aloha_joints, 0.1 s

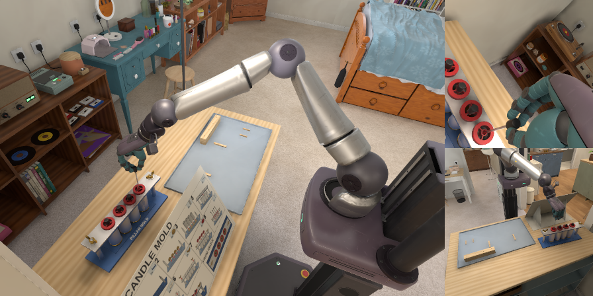R joints 27 58 54 81 -62 30 18, 689 99 244, -1 -2 -100, 91 41 -1, 8, tips 15 34 124, 24 57 125, 6 56 126, -9 40 63, -22 39 57. Torso joints 860. Base. Camera 279 539 891, 20 -69 -70, -93 -35 8
[0.472, 1.019, 0.940, 1.409, -1.077, 0.532, 0.321, 0.08, 0.015, 0.034, 0.124, 0.024, 0.057, 0.125, 0.006, 0.056, 0.126, -0.009, 0.040, 0.063, -0.022, 0.039, 0.057, 0.860, 0.000, 0.000, 0.000]

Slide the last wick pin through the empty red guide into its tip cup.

[0.427, 1.054, 0.868, 1.406, -1.120, 0.480, 0.364, 0.04, 0.015, 0.037, 0.124, 0.024, 0.056, 0.125, 0.006, 0.056, 0.125, -0.010, 0.040, 0.063, -0.022, 0.039, 0.057, 0.860, 0.000, 0.000, 0.000]
